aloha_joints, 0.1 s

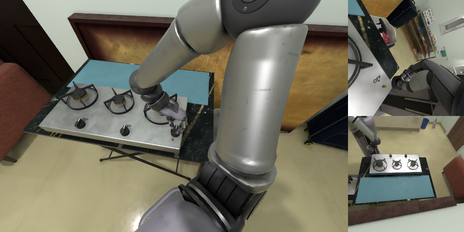R joints 161 18 7 125 -31 -80 158, 291 -213 867, -15 17 -97, -73 -68 0, 7, tips 13 30 105, 17 50 106, 3 49 106, -11 46 102. Torso joints 631. Base. Head -40 55. Camera 106 -48 1293, 44 -37 -82, -64 -77 0
[2.808, 0.310, 0.124, 2.190, -0.541, -1.391, 2.756, 0.09, 0.013, 0.030, 0.105, 0.017, 0.050, 0.106, 0.003, 0.049, 0.106, -0.011, 0.046, 0.102, 0.631, 0.000, 0.000, 0.000, -0.698, 0.960]

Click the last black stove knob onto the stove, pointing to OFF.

[2.773, 0.255, 0.117, 2.208, -0.479, -1.318, 2.776, 0.00, 0.013, 0.044, 0.100, 0.017, 0.042, 0.102, 0.004, 0.044, 0.104, -0.010, 0.044, 0.101, 0.631, 0.000, 0.000, 0.000, -0.696, 0.960]
